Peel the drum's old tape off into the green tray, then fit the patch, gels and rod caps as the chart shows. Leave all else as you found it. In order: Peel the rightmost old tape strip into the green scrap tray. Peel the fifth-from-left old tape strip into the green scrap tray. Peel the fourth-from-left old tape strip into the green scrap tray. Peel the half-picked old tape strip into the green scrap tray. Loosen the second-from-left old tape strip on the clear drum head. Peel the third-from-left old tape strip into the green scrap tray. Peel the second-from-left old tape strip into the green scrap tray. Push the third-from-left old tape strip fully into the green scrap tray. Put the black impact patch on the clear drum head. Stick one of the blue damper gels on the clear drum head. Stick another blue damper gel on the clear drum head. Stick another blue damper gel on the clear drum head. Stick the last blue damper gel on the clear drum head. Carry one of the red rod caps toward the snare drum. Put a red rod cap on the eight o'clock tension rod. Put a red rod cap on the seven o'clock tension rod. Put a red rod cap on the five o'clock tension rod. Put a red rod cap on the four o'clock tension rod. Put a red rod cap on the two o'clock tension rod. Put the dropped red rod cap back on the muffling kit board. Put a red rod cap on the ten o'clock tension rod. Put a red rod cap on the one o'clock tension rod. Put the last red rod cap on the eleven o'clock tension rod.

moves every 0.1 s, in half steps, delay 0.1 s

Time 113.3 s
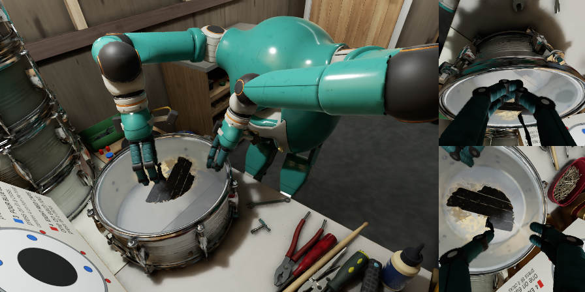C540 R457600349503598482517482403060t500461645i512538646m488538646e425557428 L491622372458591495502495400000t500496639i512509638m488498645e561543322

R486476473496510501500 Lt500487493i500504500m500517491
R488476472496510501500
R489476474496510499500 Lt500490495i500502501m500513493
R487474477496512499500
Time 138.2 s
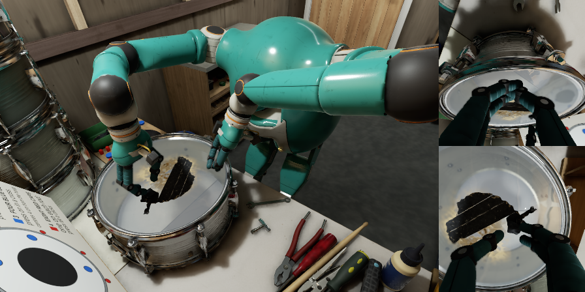C540 R450612351499600500442499419028t500477645i512522647m488522647e428562422 L491622372458591495501495400000t500495639i512509638m488502643e561543322

Ri500501500
R496506495t500496500i500504500m500504500
R494516493500504500500
R493526489500506500500
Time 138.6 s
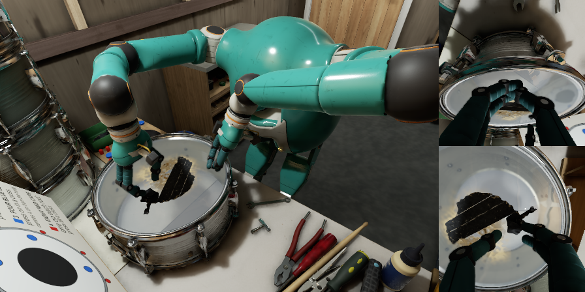C540 R450613351499600500441499419035t500474646i512525647m488525647e428562423 L491622372458591495501495400000t500495639i512509638m488502643e561543322

R493528491501504498500t500499500
R496526495
R497524497500502500500
R497522497
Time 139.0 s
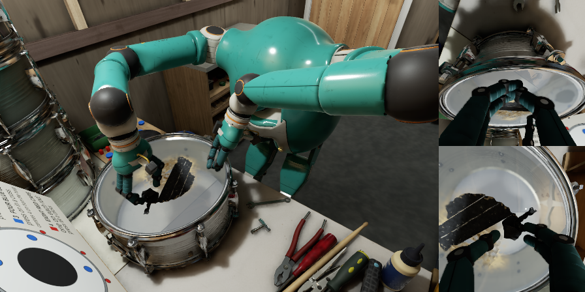C540 R450618350500600500439500421038t500472646i512527647m488527647e428565422 L491622372458591495501495400000t500495639i512509638m488502643e561543322

hold
hold
Rt500504500i500495500m500496500
Rt500505500m500495500
Rt500505500i500495500
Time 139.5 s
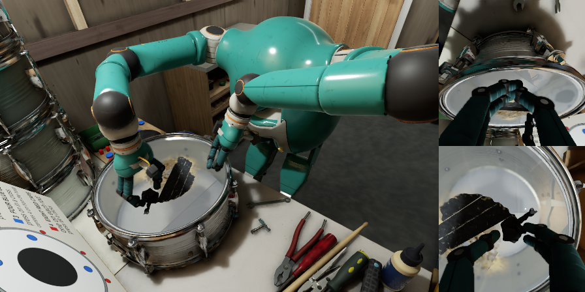C540 R449620350500600499439499421037t500472646i512526647m488526647e428566422 L491622372458591495501495400000t500495639i512509638m488502643e561543322

Rt500505500i500495500m500495500
Rt500505500i500494500m500495500
Rt500505500m500495500
Rt500506500i500494500m500495500
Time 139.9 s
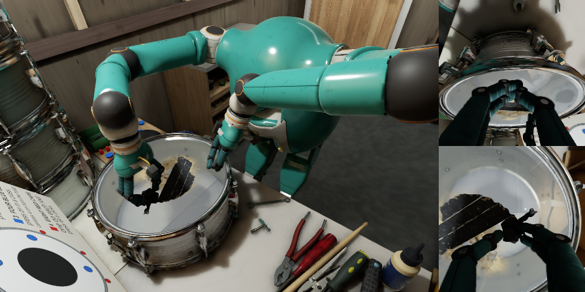C540 R449620350500600499439499421026t500478646i512522647m488520647e428566422 L491622372458591495501495400000t500495639i512509638m488502643e561543322

Rt500506500i500493499m500495500
Rt500506499m500495500
Rt500506500i500493499m500494500
R498508501t500506499i500493499
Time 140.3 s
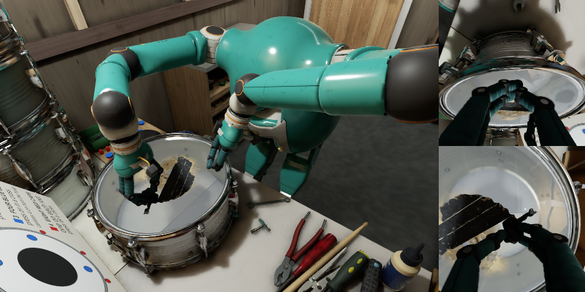C540 R449620349500600499439499421018t500483646i512520647m488517647e428566422 L491622372458591495501495400000t500495639i512509638m488502643e561543322

Rt500506499i500493499m500499499
Rt500507499i500493499m500499499
Ri500492499
R498508501t500506500
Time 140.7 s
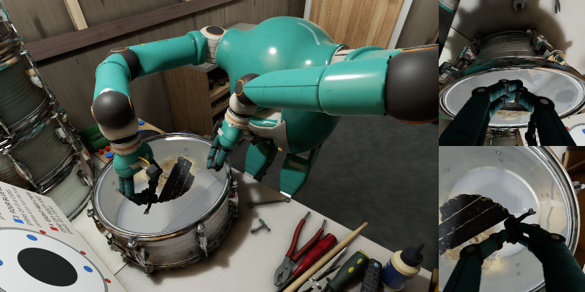C540 R449620349500600499439499421011t500489646i512517648m488516647e428566422 L491622372458591495501495400000t500495639i512509638m488502643e561543322

Rt500506500i500492499
Rt500507499i500496498
Rt500508496i500491497m500493498
Rt500518489i500481492m500484494
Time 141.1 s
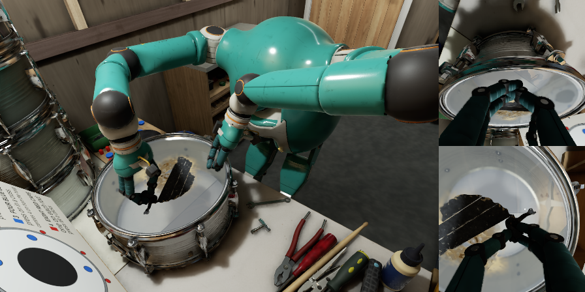C540 R449620349500600499438499421007t500493647i512517648m488517647e428566422 L491622372458591495501495400000t500495639i512509638m488502643e561543322

Rt500527482i500473488m500476489
Rt500526482i500473487m500475488
Rt500519487
Ri500477489m500479490
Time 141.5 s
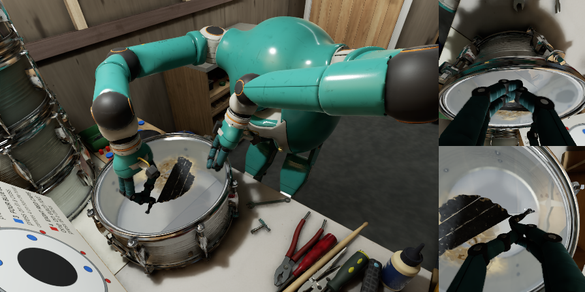C540 R449620349500600499439499421000t500503641i512511646m488512645e428566422 L491622372458591495501495400000t500495639i512509638m488502643e561543322

hold
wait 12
R498496499500500500500
R498484492499500502500
R497476488497500503500
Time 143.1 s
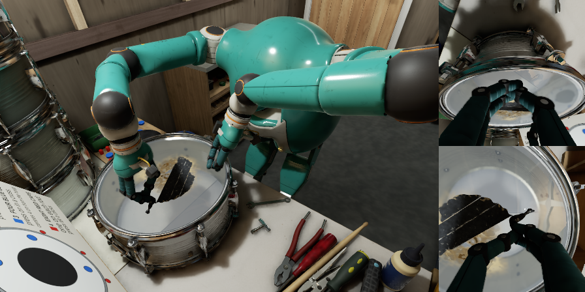C540 R449619349499600499439499421000t500503641i512509646m488512645e428566422 L491622372458591495501495400000t500495639i512509638m488502643e561543322

R497472488497500503500e505476496
R497472488497500503500
R497472488497500503500
R496470487495498504500
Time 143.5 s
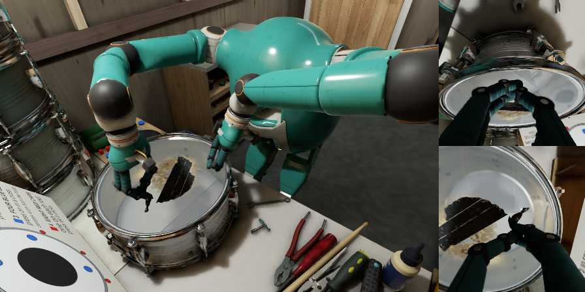C540 R449613347497600496439495421000t500503641i512509646m488512645e429562421 L491622372458591495501495400000t500495639i512509638m488502643e561543322

R494470487493498504500
R495468489493500506500
R495466491495502505500
R495466495497500503500
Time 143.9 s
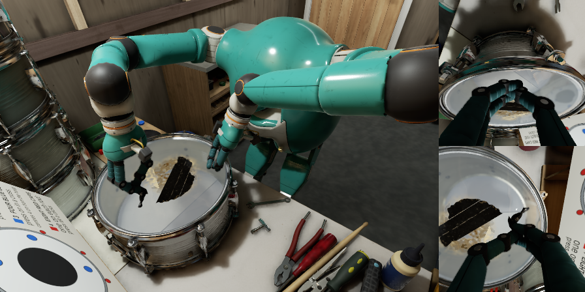C540 R448605345493599491439489421000t500503641i512509646m488512645e430558421 L491622372458591495501495400000t500495639i512509638m488502643e561543322

R493464498496500501500
R490464503
R491464507
R492464508
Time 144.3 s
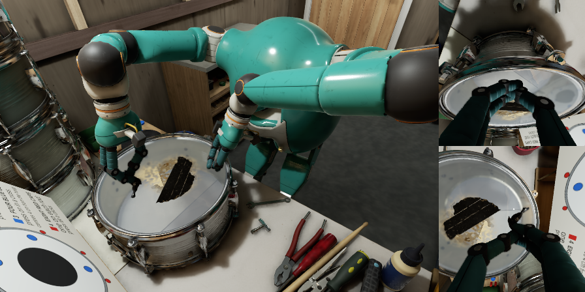C540 R447596345492599489439486422000t500503641i512509646m488512645e430554422 L491622372458591495501495400000t500495639i512509638m488502643e561543322

R491464511501500502500
R490468509
R492472508e499480511
R495486504e499486511
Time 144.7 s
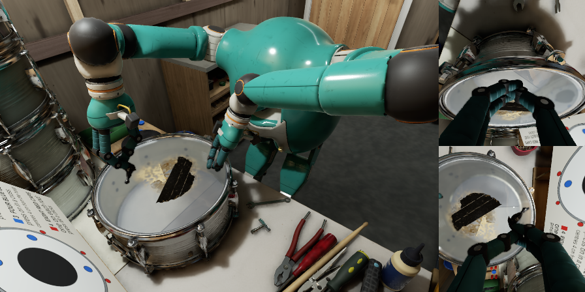C540 R445589348491599489439486422000t500503641i512509646m488512645e430551424 L491622372458591495501495400000t500495639i512509638m488502643e561543322

R496498499
hold
hold
hold
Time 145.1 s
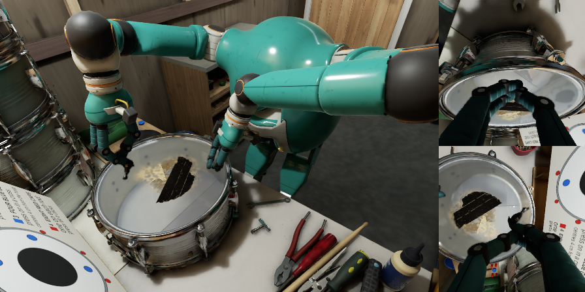C540 R445588348491599489439486422000t500503641i512509646m488512645e430549425 L491622372458591495501495400000t500495639i512509638m488502643e561543322

R491504513
R484506531501500498500
R472512555503500497500
R463516577505502496500
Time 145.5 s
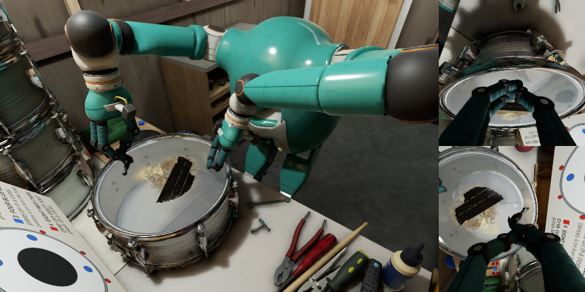C540 R443588354492599489439487422000t500503641i512509646m488512645e427549428 L491622372458591495501495400000t500495639i512509638m488502643e561543322

R453518594505502496500
R448520606505502496500e452508604
R448522612507502494500e460506613
R448520612507502494500
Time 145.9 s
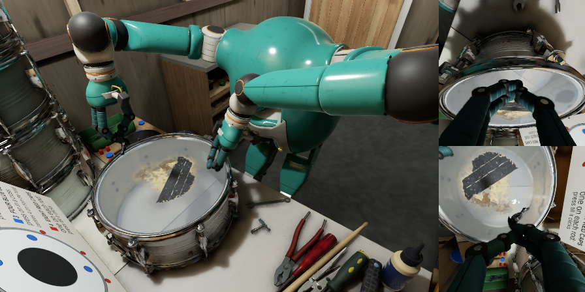C540 R433592376494600493438490422000t500503641i512509646m488511645e417552447 L491622372458591495501495400000t500495639i512509638m488502643e561543322

R445520610507502496500
R445522610507502496500
R443526609507502496500
R440528606507502496500
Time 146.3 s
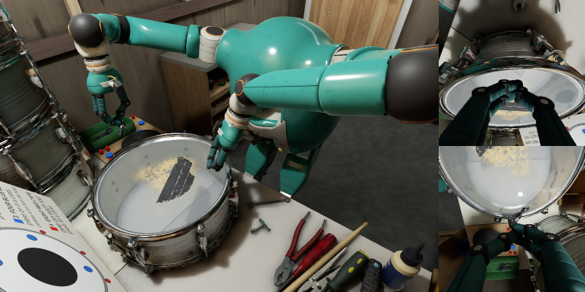C540 R422597401497600497437496423000t500503641i512509646m488511645e412554473 L491622372458591495501495400000t500495639i512509638m488502643e561543322

R434530601505502496500
R430534600
R427536595
R424538592
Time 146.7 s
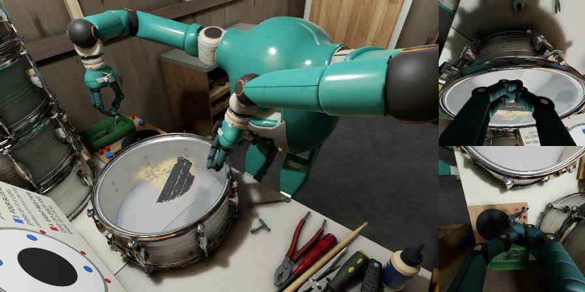C540 R407604424500600499436499423000t500503641i512509646m488511645e416554496 L491622372458591495501495400000t500495639i512509638m488502643e561543322

R421542588
R419544589
R420544586
R420544586
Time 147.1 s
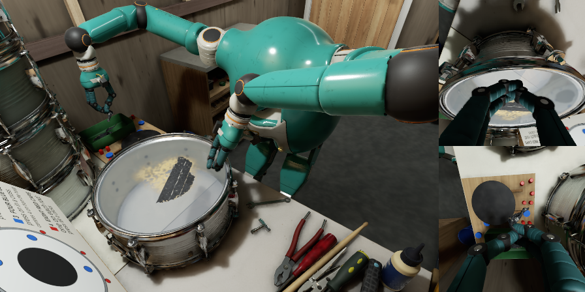C540 R391613445500600499436500423000t500503641i512509646m488511645e423552511 L491622372458591495501495400000t500495639i512509638m488502643e561543322

R421550584
R429560580
R449572562
R468576542
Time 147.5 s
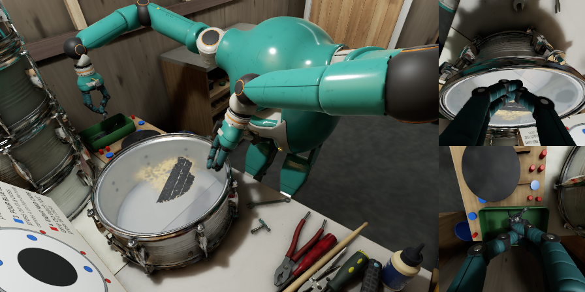C540 R375625463501600499436500424000t500503641i512509646m488511645e426551516 L491622372458591495501495400000t500495639i512509638m488502643e561543322

R482564524
R489546513
R495524504501500502500
hold
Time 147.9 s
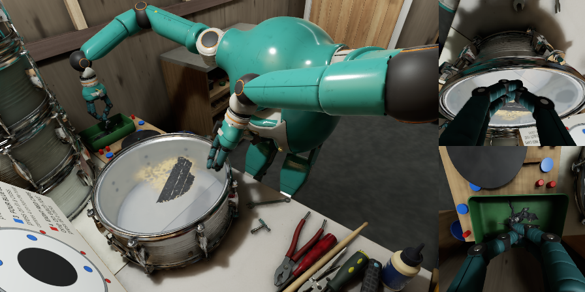C540 R372637469501600499436500423000t500503641i512509646m488511645e425553515 L491622372458591495501495400000t500495639i512509638m488502643e561543322

hold
R499500498
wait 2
R499500496
hold
R499500498
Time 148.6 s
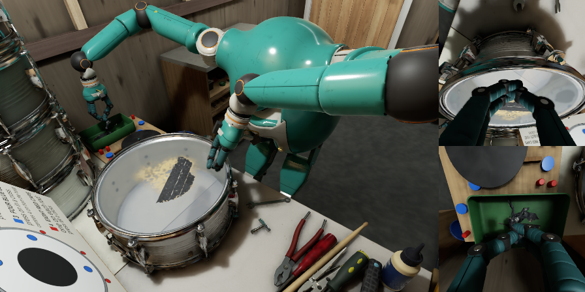C540 R372637469500600499436499423000t500503641i512509646m488511645e425553515 L491622372458591495501495400000t500495639i512509638m488502643e561543322

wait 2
Rt500514490i500483491m500484492
Rt500495500i500499497m500498498
Rt500472504i500517500m500516501
Rt500469505i500524501m500522502
Rt500463504i500526502m500525502
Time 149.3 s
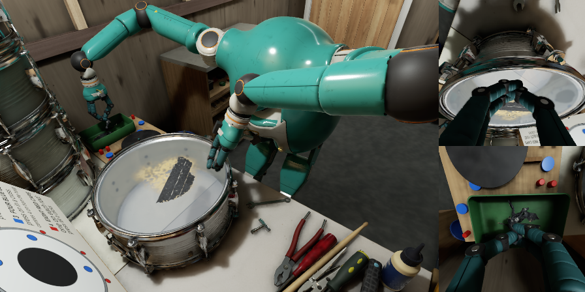C540 R372637469500600499436499423009t500490643i512515645m488516645e425553515 L491622372458591495501495400000t500495639i512509638m488502643e561543322

Rt500472501i500514501m500520501
Rt500479499i500505500m500515499
Rt500498500m500502500
Rt500510499i500495499m500492499
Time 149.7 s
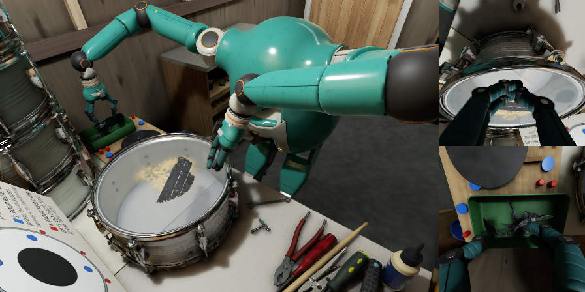C540 R372637469500600499436499423060t500458645i512533647m488538647e425553515 L491622372458591495501495400000t500495639i512509638m488502643e561543322

Rt500524497i500487498m500481498
Rt500531492i500478495m500475495
Rt500526492i500479495m500478495
Rt500513497i500487497m500487498
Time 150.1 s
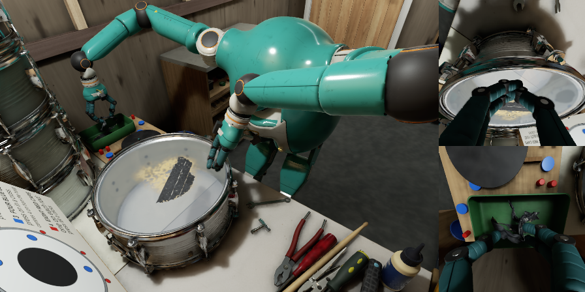C540 R372637469500600499436499423018t500483640i512518643m488520644e425553515 L491622372458591495501495400000t500495639i512509638m488502643e561543322

Rt500501502i500496500m500495500
Rt500496504i500500502m500499501
Rt500495504i500502503m500500502
Rt500496503m500501502
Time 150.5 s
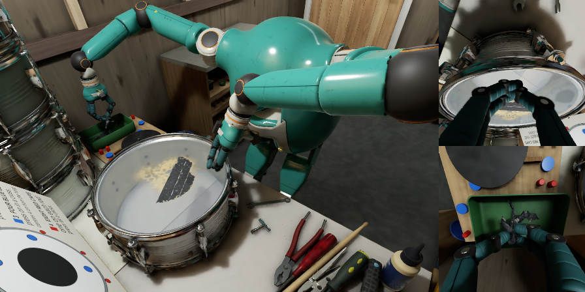C540 R372637469500600499436499423008t500488641i512511643m488514643e425553515 L491622372458591495501495400000t500495639i512509638m488502643e561543322

Rt500497502i500502502m500501502
hold
Rt500498501
hold
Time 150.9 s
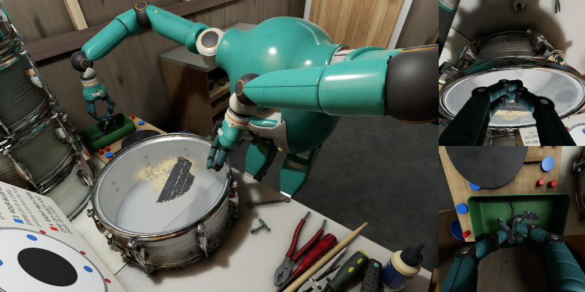C540 R372637469500600499436499423015t500483644i512514646m488515646e425553515 L491622372458591495501495400000t500495639i512509638m488502643e561543322

Rm500501500
hold
hold
hold
Rt500499501
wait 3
Rt500496500i500504501m500504501
Rt500483502i500519503m500518503
Rt500468501i500534502m500533502
Rt500467499i500536499m500534499
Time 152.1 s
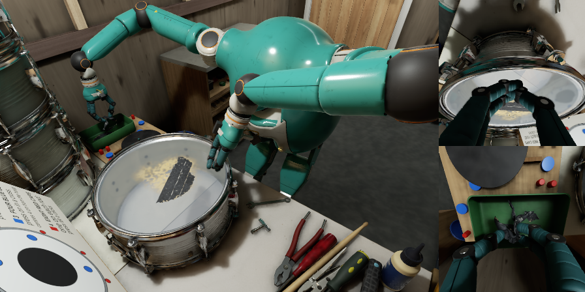C540 R372637469500600499436499423027t500476646i512519647m488521647e425553515 L491622372458591495501495400000t500495639i512509638m488502643e561543322

Rt500476498i500526498m500525498
Rt500484498i500520497
Rt500489498i500513497m500505499
Rt500496499i500506498
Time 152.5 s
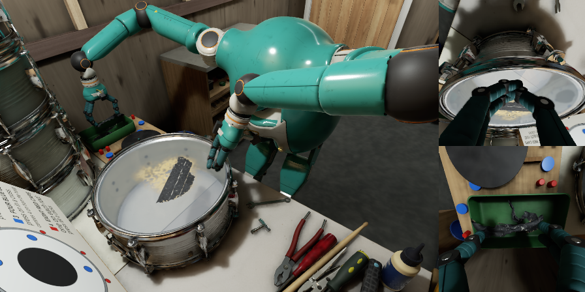C540 R372637469500600499436499423093t500444646i512554647m488554647e425553515 L491622372458591495501495400000t500495639i512509638m488502643e561543322

Rt500502500i500499500
Rt500504501i500496501
hold
hold
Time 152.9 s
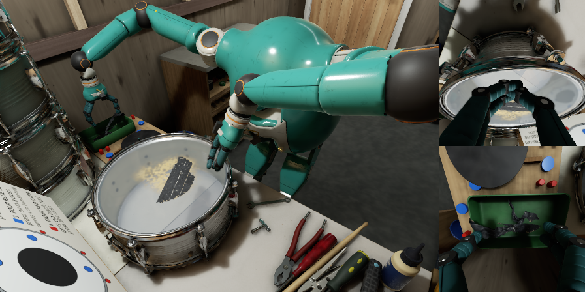C540 R372637469500600499436499423098t500442645i512558646m488555647e425553515 L491622372458591495501495400000t500495639i512509638m488502643e561543322

hold
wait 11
R499496488502496499500t500507500i500491500m500492500
R498490478502494499500t500510500i500487500m500488500
R496490470500494500500t500509500i500487500m500488500
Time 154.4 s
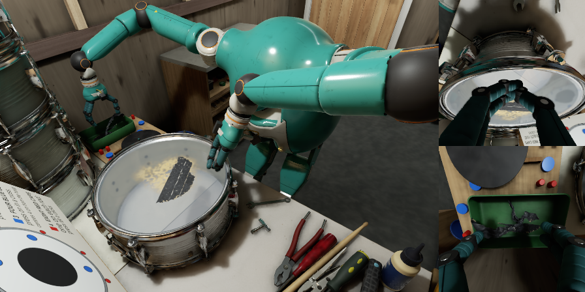C540 R372636468500600500437500423093t500444646i512554646m488554647e425553515 L491622372458591495501495400000t500495639i512509638m488502643e561543322

R495492468500494500500t500507500i500487500m500488500
R495502468t500505500i500495500m500489500
R494512471t500505500i500495500m500495500
R494520479t500507500i500496500m500496500
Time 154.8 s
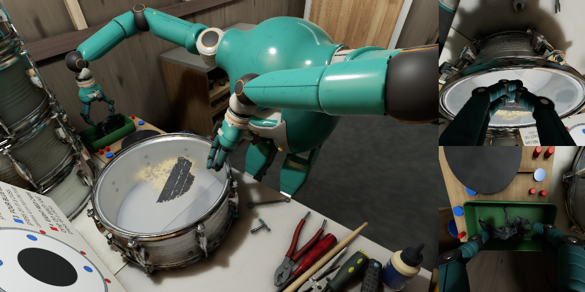C540 R371635462500600500440500420068t500455646i512539646m488539647e423555512 L491622372458591495501495400000t500495639i512509638m488502643e561543322

R497526488t500499500i500498500
R501528498t500506499i500492499m500491499
R503528503t500503500i500498500m500499500
R504528505503502497500t500505500
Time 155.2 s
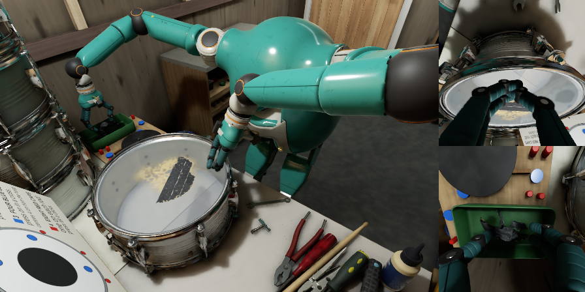C540 R371640459500600500440500420060t500458645i512536646m488534646e421558510 L491622372458591495501495400000t500495639i512509638m488502643e561543322

R502528508507504494500t500503500
R502528508507504494500t500502500
R502528506507504494500
R501526504507504494500
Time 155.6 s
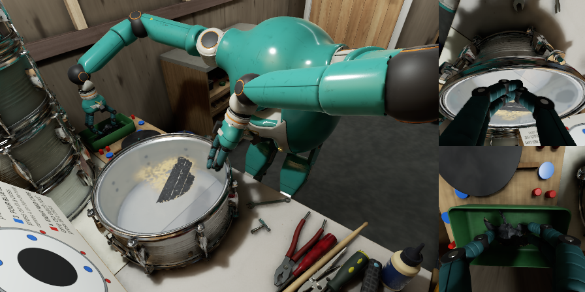C540 R372646461503600503438505422054t500464645i512534646m488535647e420560509 L491622372458591495501495400000t500495639i512509638m488502643e561543322

R501524504507504496500
R499516502
R498506501
hold
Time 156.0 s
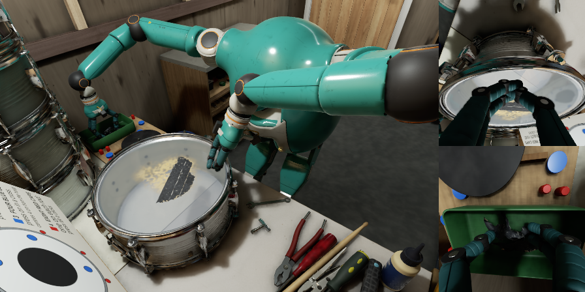C540 R373650463506600507436510424054t500464645i512534646m488535647e418562507 L491622372458591495501495400000t500495639i512509638m488502643e561543322

hold
R505498505503500497500t500502500i500499500m500498500
R513496511t500508499i500494499m500494499
R514500513503500497500t500503500i500498500m500497500
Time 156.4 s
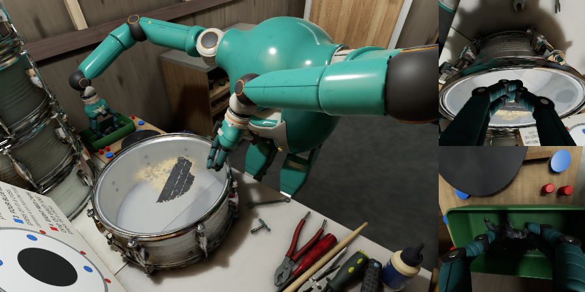C540 R374650464507599509436511424052t500465645i512534646m488534647e418562507 L491622372458591495501495400000t500495639i512509638m488502643e561543322

R511508511503500497500t500499500m500500501
R508518506t500497501i500502501m500502501
R503524503m500501500
R501526502
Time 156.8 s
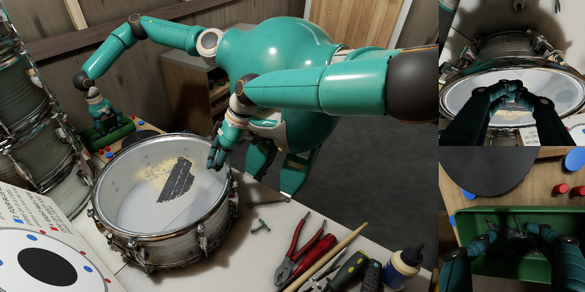C540 R376652466508599510437513424050t500466646i512532647m488533647e419561508 L491622372458591495501495400000t500495639i512509638m488502643e561543322

R500526500
R500520500
Rm500503501
Rm500504501
